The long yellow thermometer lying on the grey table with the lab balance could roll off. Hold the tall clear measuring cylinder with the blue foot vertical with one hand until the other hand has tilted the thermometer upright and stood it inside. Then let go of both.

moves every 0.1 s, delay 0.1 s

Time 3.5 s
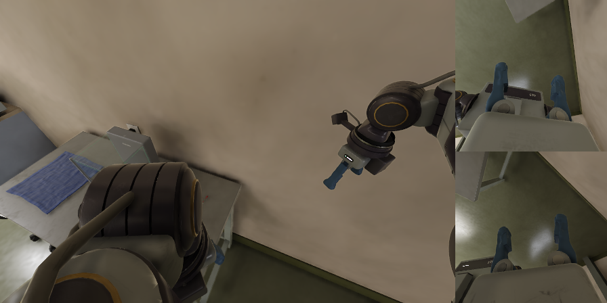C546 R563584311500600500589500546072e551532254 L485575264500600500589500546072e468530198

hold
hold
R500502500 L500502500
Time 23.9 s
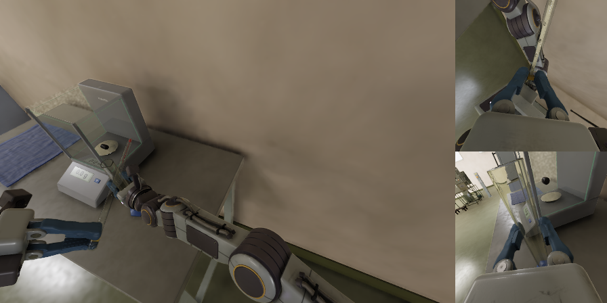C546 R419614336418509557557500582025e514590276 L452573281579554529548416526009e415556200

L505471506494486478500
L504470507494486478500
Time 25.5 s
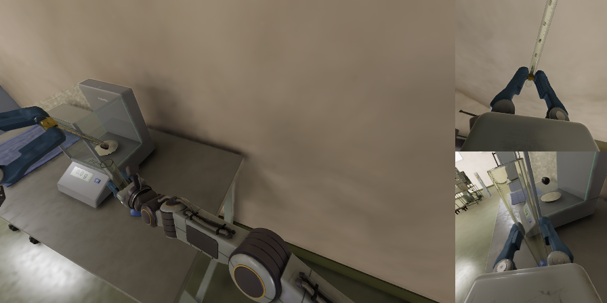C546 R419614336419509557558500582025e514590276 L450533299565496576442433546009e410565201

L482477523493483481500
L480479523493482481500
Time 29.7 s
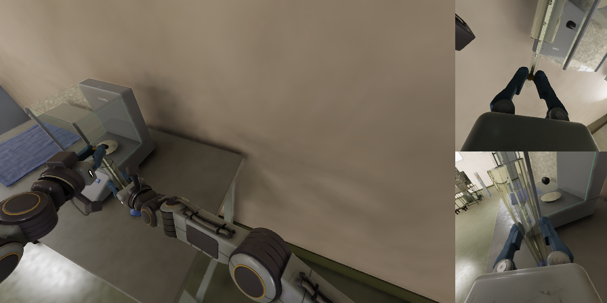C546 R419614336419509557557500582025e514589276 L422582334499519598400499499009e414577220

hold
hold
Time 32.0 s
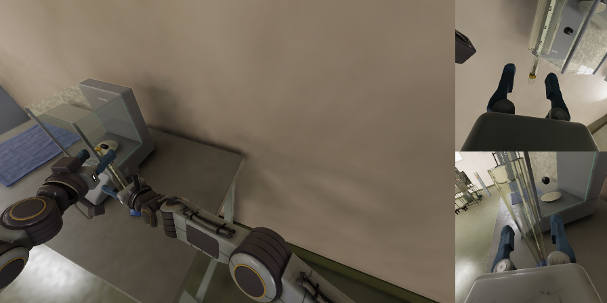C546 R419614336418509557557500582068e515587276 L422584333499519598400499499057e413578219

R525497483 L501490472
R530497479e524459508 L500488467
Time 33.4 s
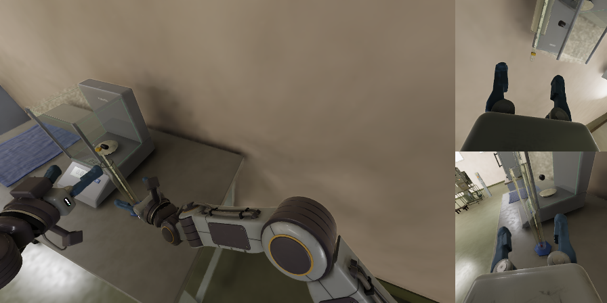C546 R434612325419509557557500582071e525568279 L422578317499519598400499500072e406575205

hold
hold
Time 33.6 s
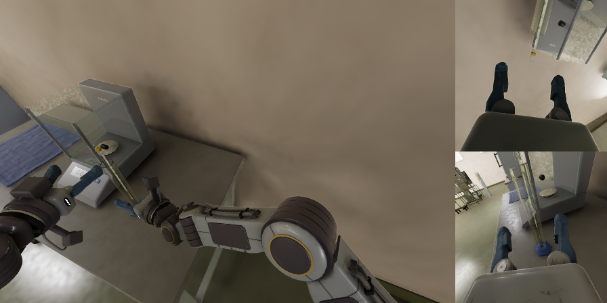C546 R434612325419509557558500582071e525569279 L422578317499519598400499500072e406576205

hold
hold
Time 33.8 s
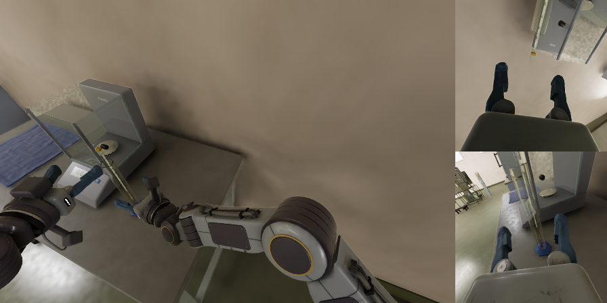C546 R434612325419509557558500582071e525569279 L422578317499519598400499500072e406576205

done
